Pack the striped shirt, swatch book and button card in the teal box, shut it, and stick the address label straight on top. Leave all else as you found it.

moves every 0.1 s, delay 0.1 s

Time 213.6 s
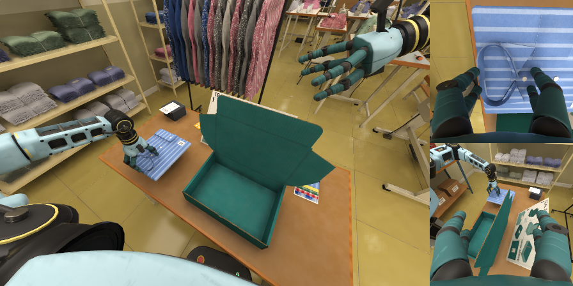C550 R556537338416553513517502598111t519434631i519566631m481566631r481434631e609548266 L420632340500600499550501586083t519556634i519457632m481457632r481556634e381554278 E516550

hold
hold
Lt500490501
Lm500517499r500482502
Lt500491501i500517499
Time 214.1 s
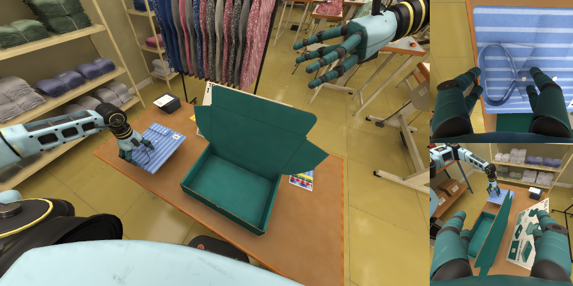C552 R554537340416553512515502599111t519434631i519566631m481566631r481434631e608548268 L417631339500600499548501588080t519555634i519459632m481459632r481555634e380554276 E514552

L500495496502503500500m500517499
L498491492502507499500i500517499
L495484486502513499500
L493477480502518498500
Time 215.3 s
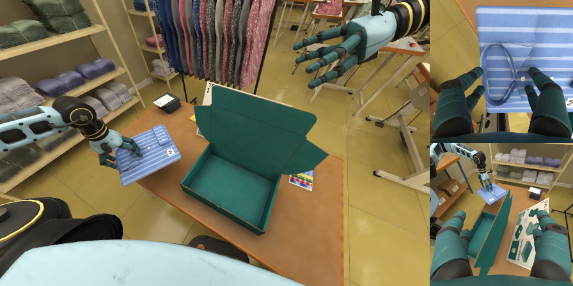C552 R554537340416553512515502599111t519434631i519566631m481566631r481434631e608548269 L415613324505600503587494549074t519553634i519462633m481462633r481552635e376541256 E514552

L538493494500525498500
L543498498500525498500
L548502502500525499500
L552505503500525499500
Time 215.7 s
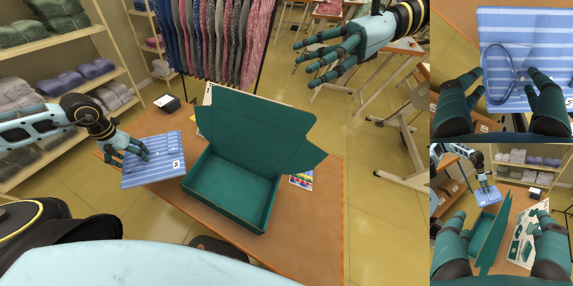C552 R554537340416553512515502599111t519434631i519566631m481566631r481434631e608548269 L426610321507600501597493521073t519552634i519463633m481463633r481551635e376543260 E514552

L557506504500525499500
L561507504500524499500
L565507504501524499500
L569508504501523499500e538535560
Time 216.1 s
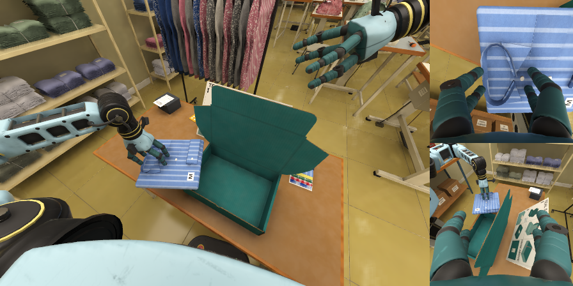C552 R554537340416553512515502599111t519434631i519566631m481566631r481434631e608548268 L444613322506600498599493492072t519551634i519463633m481463633r481551635e380553277 E514552

L571507504501522500500
L573507503502520501500
L573506501502517501500
L573506499503514501500
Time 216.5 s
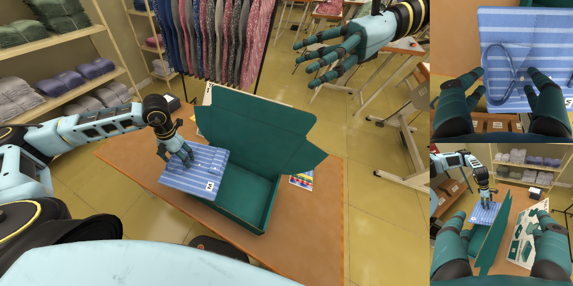C552 R554537340416553512515502599111t519434631i519566631m481566631r481434631e608548268 L467616324504600497594495466072t519551634i519464633m481464633r481551635e394565297 E514552

L570510497503510502500
L566515496504507502500
L550526496503504501500
L528539497502502500500
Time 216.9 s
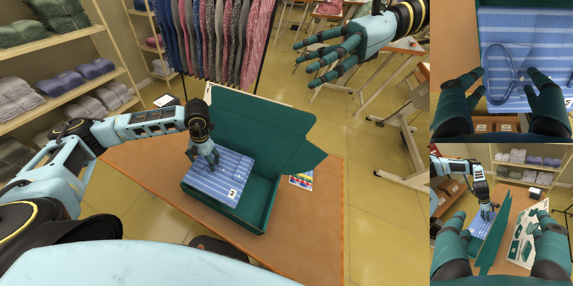C552 R553537340416553512515502599111t519434631i519566631m481566631r481434631e608548268 L491620324500600499588499453071t519551635i519464633m481464633r481551635e416572310 E514552

L509550498
L500555499i500510500
L497552499m500510500
L497545499
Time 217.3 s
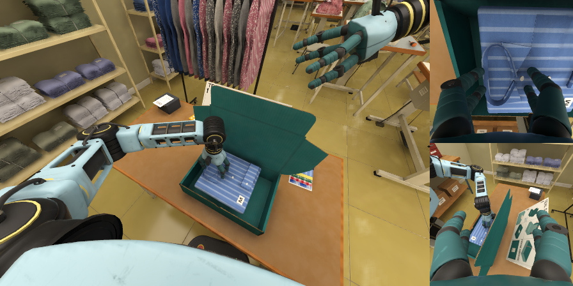C552 R553537340416553512515502599111t519434631i519566631m481566631r481434631e608548268 L499635324499600501587501451071t519551635i519465633m481464633r481551635e424578311 E514552

L498535500
L498528500i500510499m500510499
L498519499t500496501
hold
